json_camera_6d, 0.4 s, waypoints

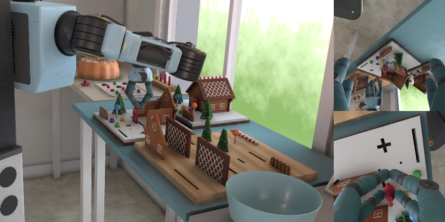R -98 -28 1514, -5 96 28, -97 1 -23, 0, tips 19 -6 131, 19 7 130, -19 15 131, -19 -15 131. L -405 -212 1647, 46 88 12, 30 -28 91, 112, tips 19 66 131, 19 -66 131, -19 -66 131, -19 66 131. Base. Camera 1352, 6 -96 -29
{"right": {"position": [-0.098, -0.028, 1.514], "rotation": [0.229, 0.288, -0.930, -0.972, 0.015, -0.234], "gripper": 0.000, "thumb": [0.019, -0.006, 0.131], "index": [0.019, 0.007, 0.130], "middle": [-0.019, 0.015, 0.131], "ring": [-0.019, -0.015, 0.131]}, "left": {"position": [-0.405, -0.212, 1.647], "rotation": [-0.835, 0.385, 0.393, 0.299, -0.282, 0.911], "gripper": 0.112, "thumb": [0.019, 0.066, 0.131], "index": [0.019, -0.066, 0.131], "middle": [-0.019, -0.066, 0.131], "ring": [-0.019, 0.066, 0.131]}, "base": [0.000, 0.000, 0.000]}

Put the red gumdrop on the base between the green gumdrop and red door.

{"right": {"position": [-0.138, 0.027, 1.537], "rotation": [0.134, 0.295, -0.946, -0.990, -0.011, -0.144], "gripper": 0.000, "thumb": [0.019, -0.004, 0.130], "index": [0.019, 0.004, 0.129], "middle": [-0.019, 0.009, 0.129], "ring": [-0.019, -0.009, 0.129]}, "left": {"position": [-0.405, -0.212, 1.647], "rotation": [-0.835, 0.385, 0.394, 0.299, -0.282, 0.911], "gripper": 0.112, "thumb": [0.019, 0.066, 0.131], "index": [0.019, -0.066, 0.131], "middle": [-0.019, -0.066, 0.131], "ring": [-0.019, 0.066, 0.131]}, "base": [0.000, 0.000, 0.000]}
